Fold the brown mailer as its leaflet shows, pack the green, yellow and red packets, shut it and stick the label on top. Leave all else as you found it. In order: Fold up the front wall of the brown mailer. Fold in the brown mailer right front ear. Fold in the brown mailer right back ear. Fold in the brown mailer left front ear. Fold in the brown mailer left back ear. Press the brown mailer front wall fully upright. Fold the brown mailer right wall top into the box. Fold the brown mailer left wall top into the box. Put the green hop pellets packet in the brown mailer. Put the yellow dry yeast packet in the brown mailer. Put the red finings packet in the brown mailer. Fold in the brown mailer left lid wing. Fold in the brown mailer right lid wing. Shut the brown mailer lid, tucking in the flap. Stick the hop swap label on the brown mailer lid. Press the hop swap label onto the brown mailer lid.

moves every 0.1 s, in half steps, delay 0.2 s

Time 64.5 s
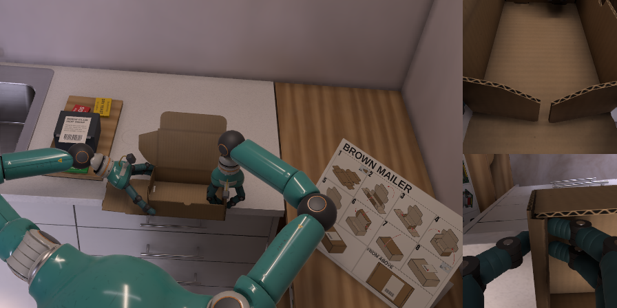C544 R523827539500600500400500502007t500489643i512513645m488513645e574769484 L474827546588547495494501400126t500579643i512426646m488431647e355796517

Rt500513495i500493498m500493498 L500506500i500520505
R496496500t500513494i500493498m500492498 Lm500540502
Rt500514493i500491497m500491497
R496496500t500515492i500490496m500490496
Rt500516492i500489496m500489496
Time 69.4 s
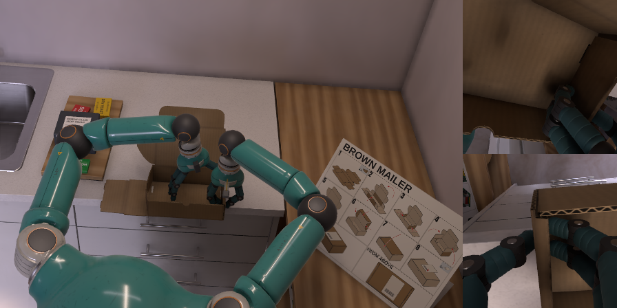C544 R523827540500600500400500502005t500491644i512513646m488514646e574769484 L504818545520598507592479533126t500582642i512419643m488419643e420780542

L494520500
L494526500
L493528502t500496502
L491532501t500493504
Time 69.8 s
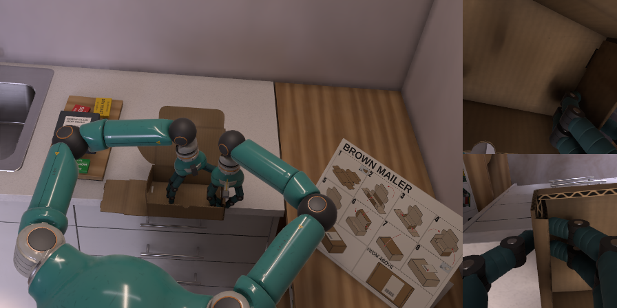C544 R522827539500600500400500502005t500491644i512513646m488514646e573769484 L503821545521597508592477533126t500587638i512419643m488419643e417781542

L491536501t500490506
L490540503t500486508
L490542503t500483510
L490538503t500479511
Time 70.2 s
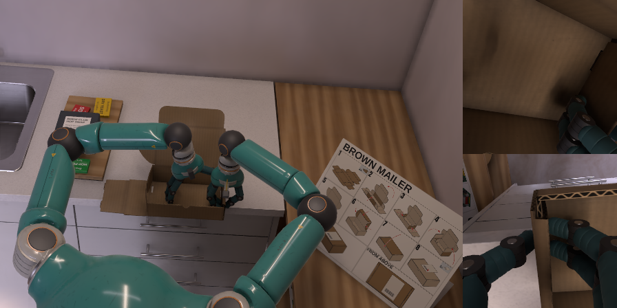C544 R522827539500600500400500502005t500491644i512513646m488514646e573769484 L502824545526596509591473532126t500594634i512419643m488419643e414783543

Lt500476513
Rt500507497 L493534502t500473514
Lt500470515
Lt500468516
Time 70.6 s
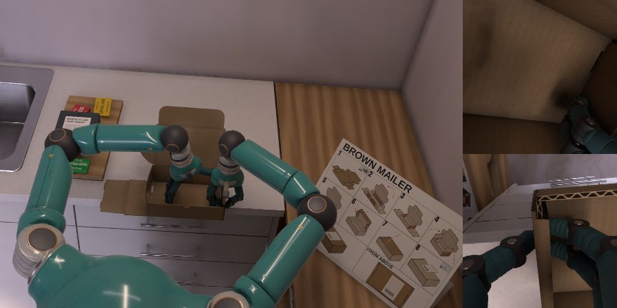C544 R522827539500600500400500502005t500491644i512513646m488514646e573769484 L503824545527596510590471532126t500594634i512419643m488419643e413784543

L490538503t500465516
L489542502t500463516
L487548501t500462516
L485550501t500459516
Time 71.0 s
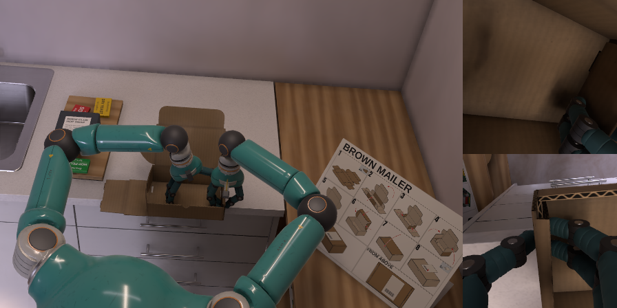C544 R523827539500600500400500502005t500491644i512513646m488514646e573769484 L503824545529595510590470531126t500593635i512419643m488419643e412785543

L485550501t500473513i500503501
Lt500482510i500507503m500504502
Lt500486508
hold
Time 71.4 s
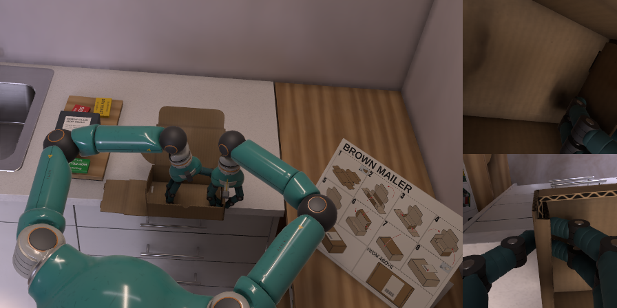C544 R522827539500600500400500502005t500491644i512514646m488514646e573769484 L502825545528596510590470532126t500595633i512421644m488421644e412785543

L490544503t500484510
L499524504
L506500502
L512478502
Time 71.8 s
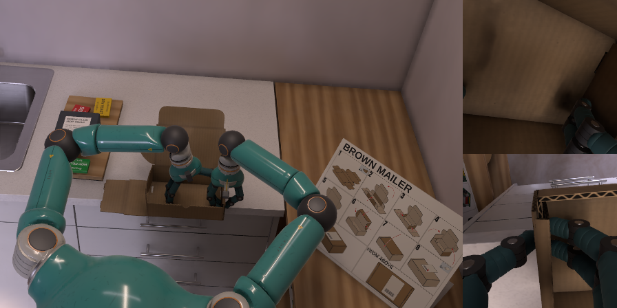C544 R522827539500600500400500502005t500491644i512514646m488514646e573769484 L502825545526596509591473532126t500598631i512424645m488423645e413784543

R500500500 L512466502t500487509i500494497m500496498
L506470500t500489506
Lt500493504
Lt500499500
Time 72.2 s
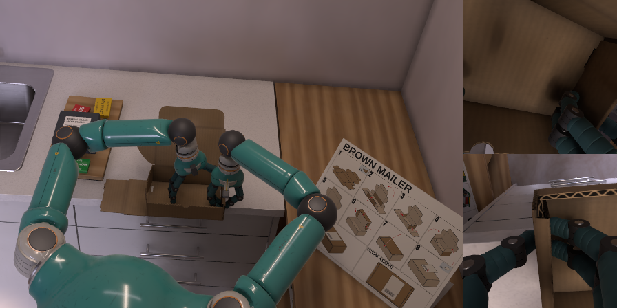C544 R523827539500600500400500502005t500491644i512514646m488514646e573769484 L504819545521598507592478533126t500582642i512422644m488421643e419780542

Lt500502499
R500500500 L500498500500500500500
L497492501
R502500501 L497488503
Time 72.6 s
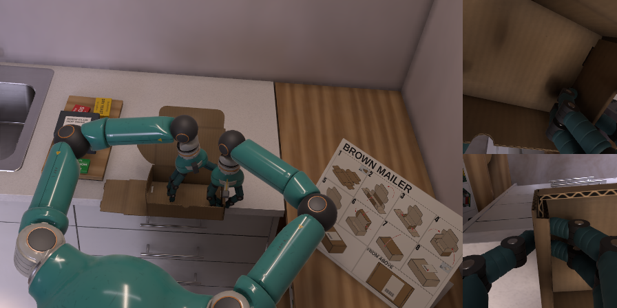C544 R522827539500600500400500502005t500491644i512514646m488514646e574769484 L504818545520598507592479534126t500581642i512420643m488420643e419780542

R502502501 L497492501
hold
hold
hold
